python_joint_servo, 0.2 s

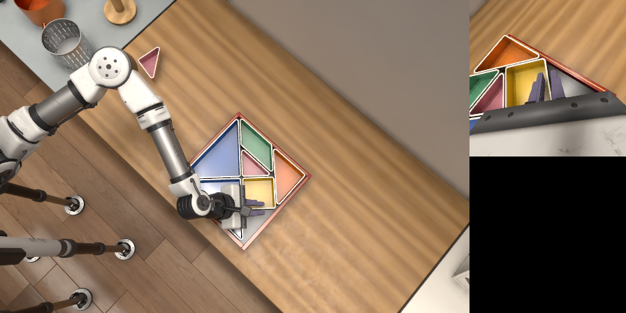R joints 11 102 106 107 133 61 -88, 573 -548 47, 49 -54 -68, -75 -66 -1, 14. Torso joints 525. Base. Camera 444 -572 1149, 18 15 -97, 64 -77 0
arm.servo_j([0.196, 1.779, 1.849, 1.871, 2.327, 1.069, -1.544])
arm.gripper.move(0.014)
torso.move(0.525)
base.move(0.000, 0.000, 0.000)

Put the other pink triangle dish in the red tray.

arm.servo_j([0.180, 1.827, 1.822, 1.889, 2.273, 1.079, -1.538])
torso.move(0.523)
